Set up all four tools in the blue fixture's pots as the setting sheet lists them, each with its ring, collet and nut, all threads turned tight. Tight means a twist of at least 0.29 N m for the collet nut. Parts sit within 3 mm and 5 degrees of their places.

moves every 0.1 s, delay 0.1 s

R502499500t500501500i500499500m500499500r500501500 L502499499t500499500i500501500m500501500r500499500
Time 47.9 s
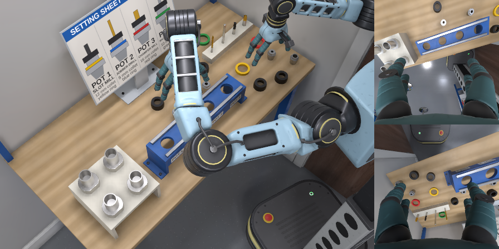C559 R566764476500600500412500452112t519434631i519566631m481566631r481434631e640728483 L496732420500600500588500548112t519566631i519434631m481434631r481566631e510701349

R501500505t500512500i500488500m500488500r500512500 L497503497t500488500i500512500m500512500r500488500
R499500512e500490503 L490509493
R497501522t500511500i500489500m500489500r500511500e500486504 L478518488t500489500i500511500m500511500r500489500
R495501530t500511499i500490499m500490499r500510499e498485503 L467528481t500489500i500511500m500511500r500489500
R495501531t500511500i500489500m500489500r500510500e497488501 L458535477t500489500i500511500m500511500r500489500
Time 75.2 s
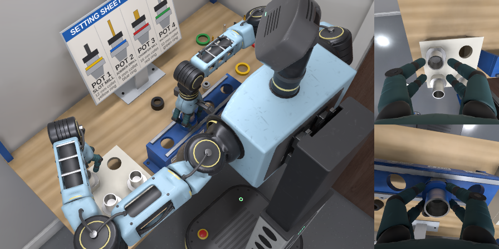C559 R501792430501600500442500418035t519472631i519523630m481529631r481475630e558738481 L425776374500600501574500567040t519528631i519472631m481472631r481528631e457713304

Ri502491498m502483496r502509498
Ri502490498m502483496r502510498
Rt499511497i502489497m502483496r502510497
R501500500t499506499i501494499m501491499r501506499 L501503500
R501499500t500501500i500499500m500499500r500501500 L500512500499500500500
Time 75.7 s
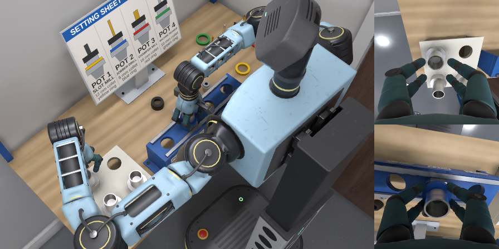C559 R501792430500600500442500418036t519472631i519525631m481529631r481474631e558738481 L425776374500600501574500567040t519528631i519472631m481472631r481528631e457713305

R501495500t500498500i500501500m500502500r500499500 L500521500
R501487500t500496500i500502500m500504500r500497500 L500528499
R502475501t500491500i500509500m500509500r500492500 L501528499
R504462503t500490500i500511500m500509500r500490500 L502523499
R509456510500501500500t500494500m500505500 L502515499
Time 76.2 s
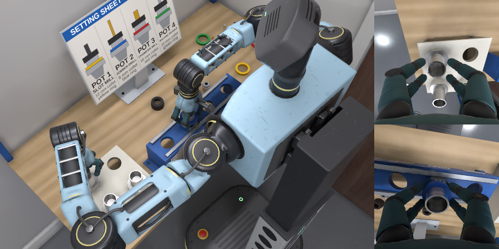C559 R500789430500600500442500418046t519468631i519530631m481534631r481469631e557737481 L424784374500600499574500567040t519528631i519472631m481472631r481528631e455712306

R517459521501502500500i500504500m500501500r500496500 L502508500
R525468534501503500500r500499500
R533480546500503500500
R538490554500503500500
R541499557500503499500e561491525
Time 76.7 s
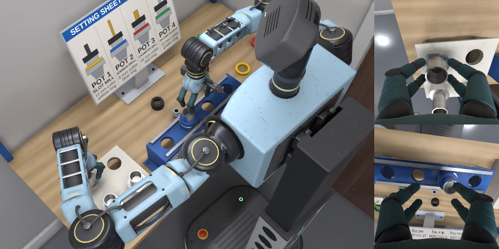C559 R507775439500600500440500420061t519462631i519538631m481538631r481462631e565731488 L424788374500600500574500567040t519528631i519472631m481472631r481528631e455712307

R542505558500503499500e565490520
R542509558500503499500
R542512558501503499500
R542514557501503499500
R541516557501503499500 L501499500
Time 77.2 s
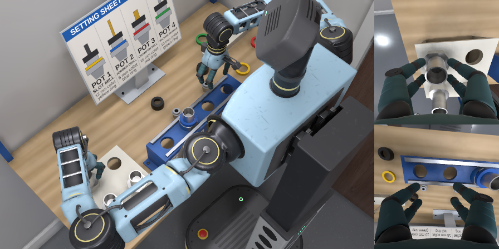C559 R523776462500600499437499422061t519462631i519538631m481538631r481462631e591728496 L425788374500600500574500567040t519528631i519472631m481472631r481528631e455712307

R541518556501503500500
R540520556501503500500
R540523555501504500500
R538527553
R537531551500503500500
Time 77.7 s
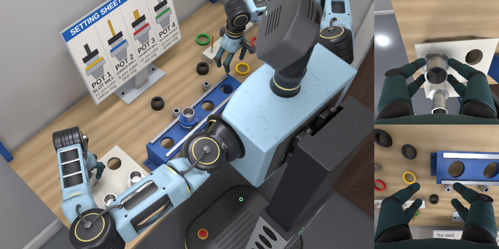C559 R538784485500600500434500425061t519462631i519538631m481538631r481462631e614724494 L425788374500600500574500567040t519528631i519472631m481472631r481528631e455712307

R535537548500503500500
R532543543501504500500
R526547535
R519546524501503500500
R512540515
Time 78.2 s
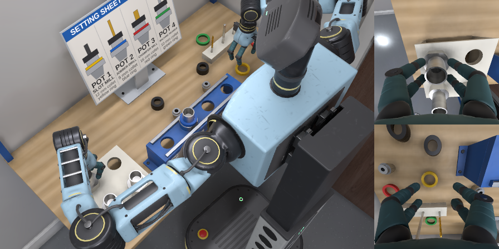C559 R551799504500600499430499428061t519462631i519538631m481538631r481462631e624724491 L425788374500600500574500567040t519528631i519472631m481472631r481528631e455712307

R506529507
R502518502501501500500
R501509500
hold
hold
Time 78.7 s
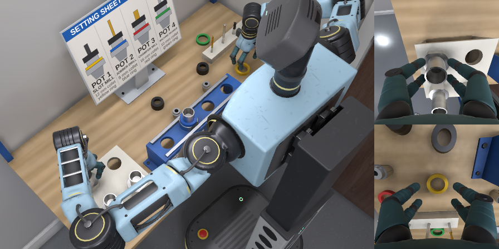C559 R554811508500600500429500430061t519462631i519538631m481538631r481462631e623727490 L425788374500600500574500567040t519528631i519472631m481472631r481528631e455712307

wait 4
R500499499 L500500499
hold
hold
hold
R500510499 Lt500496500i500504500m500504500r500495500
